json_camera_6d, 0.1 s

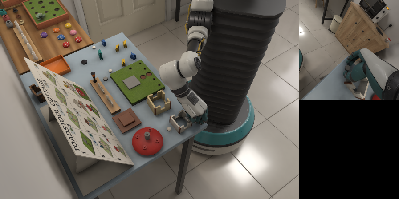R 171 66 1028, 2 59 80, 80 47 -37, 28, tips 15 25 124, 24 69 125, 6 68 125, -10 40 66, -21 39 60. Base. Camera 1684, -2 -60 -80
{"arm": {"position": [0.171, 0.066, 1.028], "rotation": [0.602, -0.650, 0.464, 0.798, 0.474, -0.372], "gripper": 0.028, "thumb": [0.015, 0.025, 0.124], "index": [0.024, 0.069, 0.125], "middle": [0.006, 0.068, 0.125], "ring": [-0.010, 0.040, 0.066], "little": [-0.021, 0.039, 0.060]}, "base": [0.000, 0.000, 0.000]}

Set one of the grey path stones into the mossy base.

{"arm": {"position": [0.171, 0.070, 1.034], "rotation": [0.603, -0.649, 0.464, 0.798, 0.475, -0.372], "gripper": 0.028, "thumb": [0.015, 0.025, 0.124], "index": [0.024, 0.069, 0.125], "middle": [0.006, 0.069, 0.125], "ring": [-0.010, 0.040, 0.066], "little": [-0.021, 0.039, 0.060]}, "base": [0.000, 0.000, 0.000]}
